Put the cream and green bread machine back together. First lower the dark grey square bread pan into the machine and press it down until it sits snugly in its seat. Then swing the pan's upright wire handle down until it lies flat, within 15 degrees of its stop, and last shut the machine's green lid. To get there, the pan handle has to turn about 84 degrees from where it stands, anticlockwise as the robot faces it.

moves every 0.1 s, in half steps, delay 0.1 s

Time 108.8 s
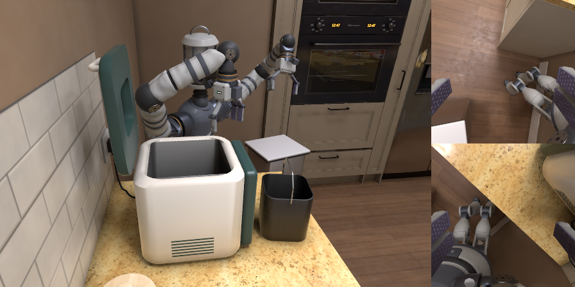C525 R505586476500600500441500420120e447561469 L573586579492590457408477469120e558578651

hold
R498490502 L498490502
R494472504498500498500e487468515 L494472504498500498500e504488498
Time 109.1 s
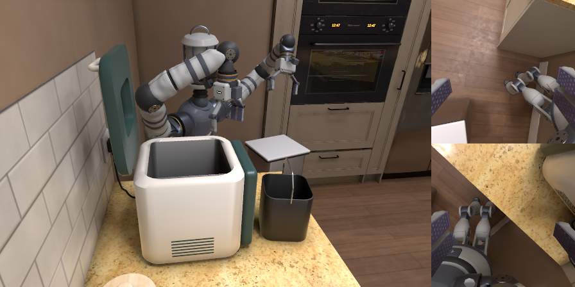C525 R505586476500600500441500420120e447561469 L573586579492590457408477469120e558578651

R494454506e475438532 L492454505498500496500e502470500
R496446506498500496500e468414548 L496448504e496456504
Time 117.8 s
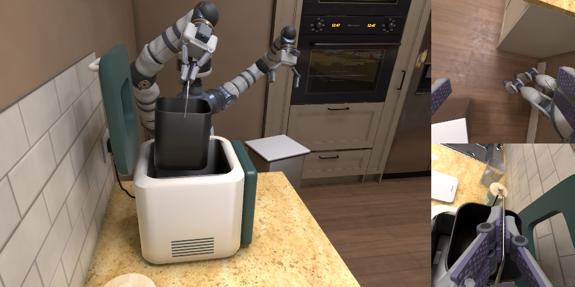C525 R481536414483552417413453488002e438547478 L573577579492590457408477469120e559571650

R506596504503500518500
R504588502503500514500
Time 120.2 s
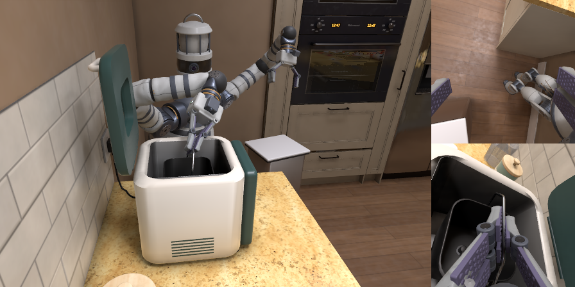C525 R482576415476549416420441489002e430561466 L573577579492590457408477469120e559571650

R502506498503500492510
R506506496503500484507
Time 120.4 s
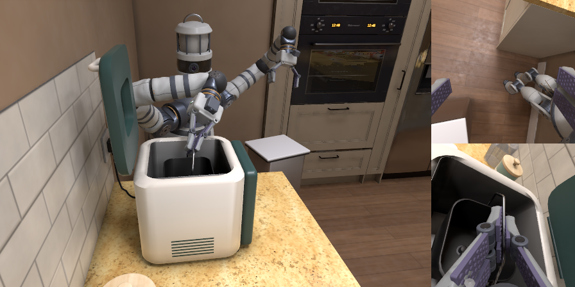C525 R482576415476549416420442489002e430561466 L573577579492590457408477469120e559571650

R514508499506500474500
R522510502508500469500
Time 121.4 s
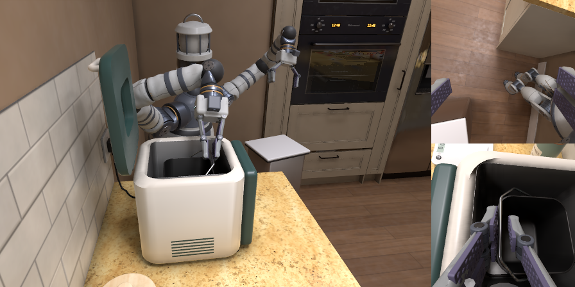C525 R494581417501574433402487485013e431563464 L573577579492590457408477469120e559571650

R510508501511500485500
hold
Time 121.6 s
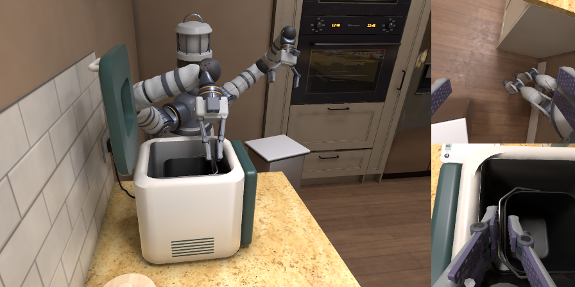C525 R496582417507578437401497485013e431565463 L573577579492590457408477469120e559571650

hold
R500500500500500500500
R500500500
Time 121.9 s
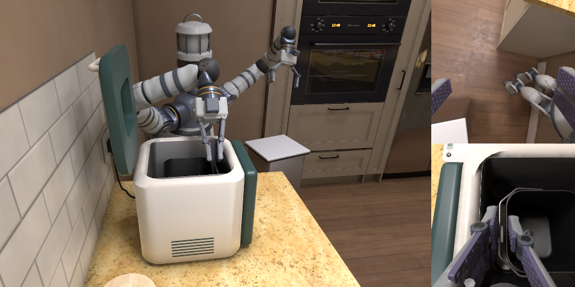C525 R496583417509579439401500485013e430565463 L573577579492590457408477469120e559571650

R492478497498500498503
R479438492496500494500
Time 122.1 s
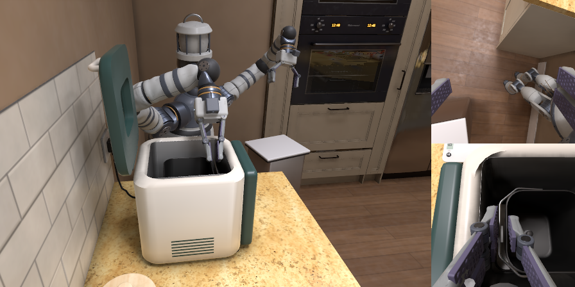C525 R496583417509579439401500485013e430565463 L573577579492590457408477469120e559571650

R467404489492504493517
R461394491486508497500
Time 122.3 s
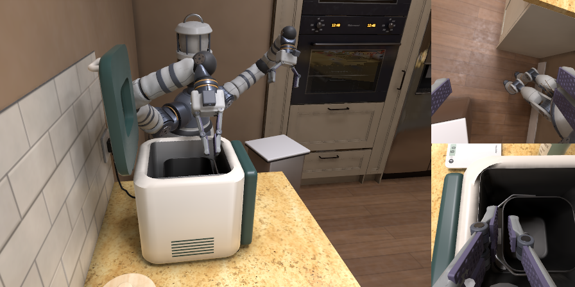C525 R494575416511578438401502485013e430564464 L573577579492590457408477469120e559571650

R459392491482510501533e506464527
R457392489480512502500e510464527
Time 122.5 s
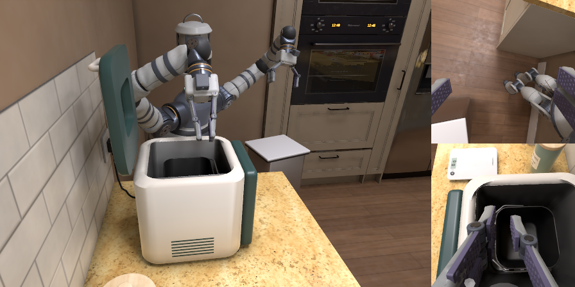C525 R490565415510575434401503488028e430560466 L573577579492590457408477469120e559571650

R455394488480514502522e514462531
R455392490480514502500e515460535
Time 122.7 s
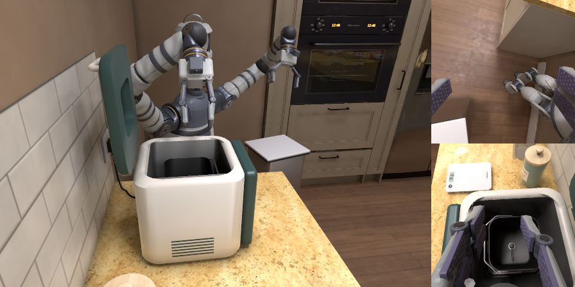C525 R485554414507571429400501492050e431557469 L573577579492590457408477469120e559571650

R457396491480514504521e526464532
R457390491480514504500e531464537
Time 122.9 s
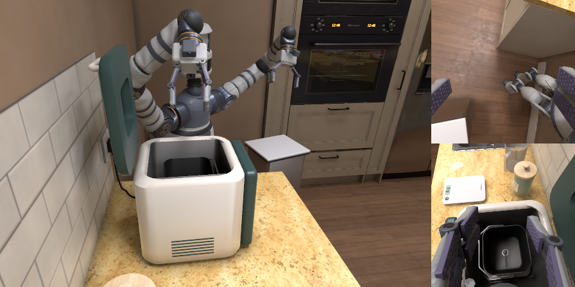C525 R481544413503566425400500496065e432553472 L573577579492590457408477469120e559571650

R455394490478514504521e538466533
R455394490478514502500e541468539
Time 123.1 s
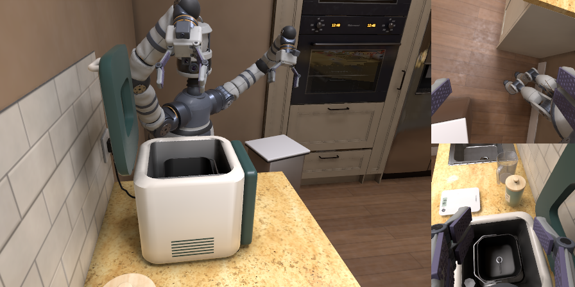C525 R476533412499562421400499501082e436549476 L573577579492590457408477469120e559571650

R443406488480512502511e533474535
R423424486484510503500e514484523
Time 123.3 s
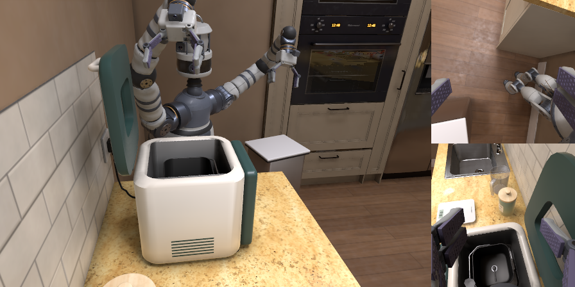C525 R472523411495557418400498505097e440546479 L573577579492590457408477469120e559571650

R403448484e490498503
R391468483e473506490
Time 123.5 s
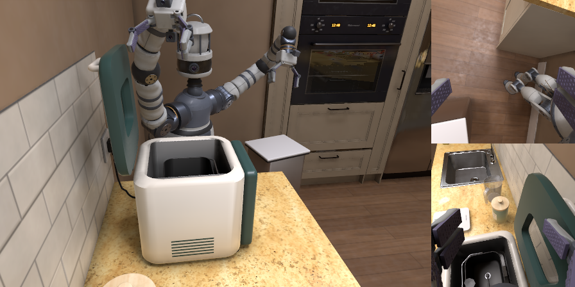C525 R463516410493553416400498507100e442544482 L573577579492590457408477469120e559571650

R411500487504502500500e469512482
R454542494518504499500e482518477
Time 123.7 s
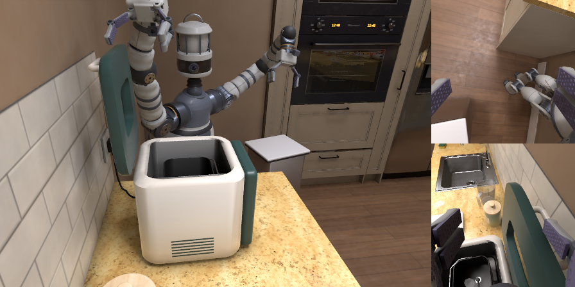C525 R453513409493553415400498507100e440544482 L573577579492590457408477469120e559571650

R490552501520504500500
R502534502514502501500
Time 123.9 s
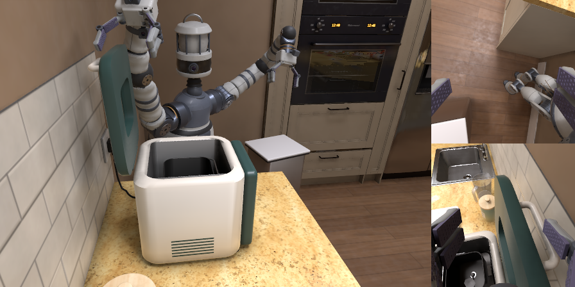C525 R449518409493559419400498508100e438545480 L573577579492590457408477469120e559571650

R500512502
hold
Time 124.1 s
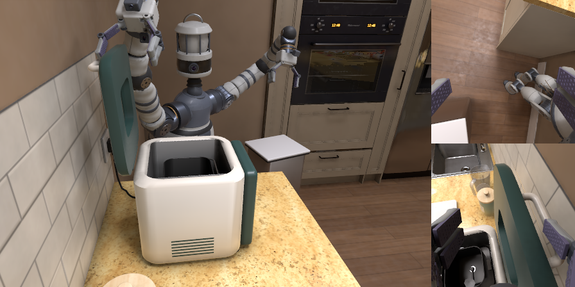C525 R449521409492561421400498508100e437547478 L573577579492590457408477469120e559571650

hold
hold
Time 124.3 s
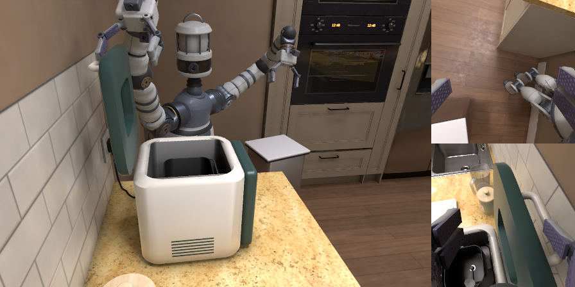C525 R449521410492562422400498508100e437546478 L573577579492590457408477469120e559571650

hold
R531502510501500516460
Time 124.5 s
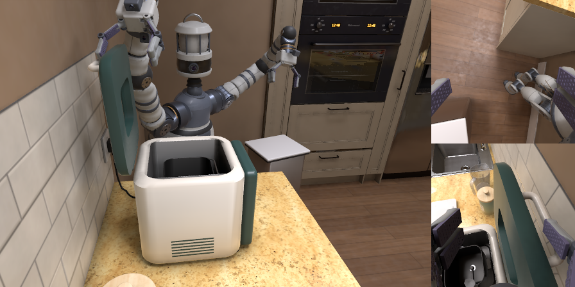C525 R449521409492562422400498508100e437546478 L573577579492590457408477469120e559571650

R563504521500500530460
R586508527501498540460
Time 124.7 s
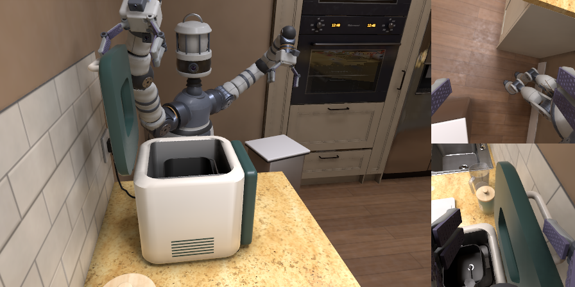C525 R453521411488561422401491508100e438546479 L572577579492590457408477469120e559571650

R588514529501498540500
R586522527501498540460e547500514
